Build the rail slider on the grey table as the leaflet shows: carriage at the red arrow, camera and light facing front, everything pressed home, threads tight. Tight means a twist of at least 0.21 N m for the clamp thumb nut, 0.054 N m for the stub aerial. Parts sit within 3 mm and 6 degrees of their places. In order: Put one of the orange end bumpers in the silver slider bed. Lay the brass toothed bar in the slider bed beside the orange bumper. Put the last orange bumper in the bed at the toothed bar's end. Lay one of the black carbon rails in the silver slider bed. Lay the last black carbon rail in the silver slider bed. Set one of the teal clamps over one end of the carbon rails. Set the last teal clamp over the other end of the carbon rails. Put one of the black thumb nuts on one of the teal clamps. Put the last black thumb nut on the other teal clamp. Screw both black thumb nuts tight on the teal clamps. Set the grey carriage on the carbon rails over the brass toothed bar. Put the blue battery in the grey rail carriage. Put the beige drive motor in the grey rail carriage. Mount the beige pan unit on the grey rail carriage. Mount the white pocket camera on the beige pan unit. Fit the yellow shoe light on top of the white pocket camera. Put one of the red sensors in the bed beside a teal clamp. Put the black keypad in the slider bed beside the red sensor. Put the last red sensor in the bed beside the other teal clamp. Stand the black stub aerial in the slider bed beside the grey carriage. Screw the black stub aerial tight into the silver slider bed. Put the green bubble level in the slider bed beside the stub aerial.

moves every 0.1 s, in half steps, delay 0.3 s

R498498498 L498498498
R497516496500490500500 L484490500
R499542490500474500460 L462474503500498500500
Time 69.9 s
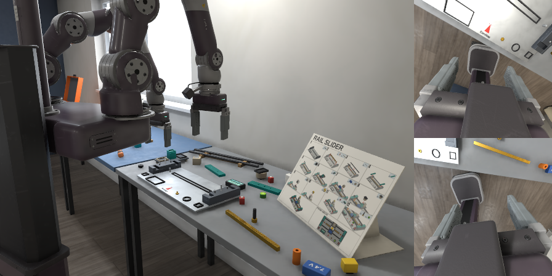C513 R506559499499600500584500445094e483438479 L454584571500600500583500444094e427466549

R500572484500462500460 L434460507500494500500
R501594480500454498472 L415450510500490500500
R501608478502458498500 L400446510500488500500
R499612476502470498500 L394444510500486500500
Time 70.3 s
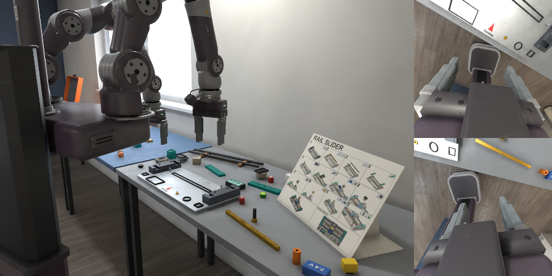C513 R506565498499600499590501456054e486440482 L449580572500600500584500445094e424463549

R499610476502468498500 L394446510500484502500
R501606476500452498500 L394446508498484502500
R501602478500434498500 L394444508498484502500
R501596480502420498500 L394444510500484502500
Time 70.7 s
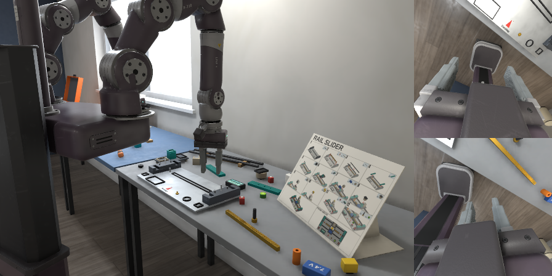C513 R506589493499600500598501482036e501458490 L428569575501600500588499453094e409451549

R500584482502426498500 L394446510501484504500
R500570484500446498500 L394444510501484504500
R499546490500470498500e530552510 L392446511498484502500e467482478
R497518494500488498500 L394450508498486502500e449478469
